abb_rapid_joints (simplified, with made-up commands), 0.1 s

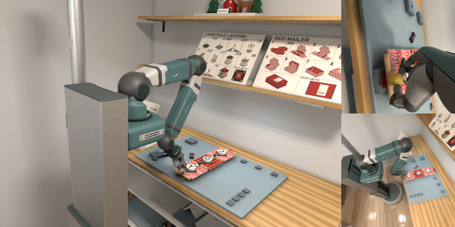R joints -1 74 139 -74 -41, 363 -7 929, 19 -39 -90, 84 53 -6, 9, tips 12 30 106, 18 63 108, 6 45 63. Torso joints 904. Base. Camera -485 -718 1582, 68 66 -30, 71 -70 5
MoveAbsJ [-0.7,73.6,139.2,-74.1,-41.0], v10, fine, tool0;
g_MoveTo 9.0;
Set_thumb [11.8,30.2,106.1];
Set_index [17.7,63.4,107.6];
Set_middle [6.3,45.0,63.2];
Set_torso [904.1];
Set_base [0.0,0.0,0.0];

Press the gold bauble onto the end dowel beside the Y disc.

MoveAbsJ [-0.9,73.9,138.9,-74.1,-41.3], v20, fine, tool0;
g_MoveTo 18.9;
Set_thumb [13.7,22.1,106.6];
Set_index [16.7,70.8,107.1];
Set_middle [6.3,44.0,67.7];
